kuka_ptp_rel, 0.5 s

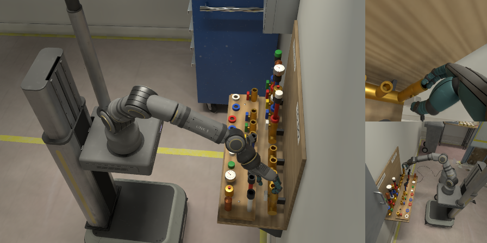R joints 41 36 31 85 -51 28 44, 610 -192 170, 9 -5 -99, 89 -45 10, 39, tips 13 13 105, 19 64 105, 5 64 103. Torso joints 452. Base. Camera 516 -925 1348, -15 64 -76, 99 15 -7

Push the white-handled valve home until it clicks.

PTP_REL {A1 -0.35, A2 0.46, A3 -0.58, A4 0.04, A5 -0.41, A6 -0.54, A7 0.44}
GRIP(43.7)
SET_index({index_x 1.8, index_y 1.9, index_z -0.4})
SET_middle({middle_x 0.7, middle_y 3.2, middle_z 2.0})
